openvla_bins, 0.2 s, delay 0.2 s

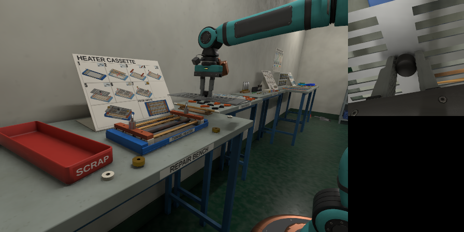R 142 -99 770, -5 97 24, -82 -17 54, 27. Camera 217, 3 -97 -25

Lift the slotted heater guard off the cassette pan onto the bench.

127 157 136 128 128 128 0
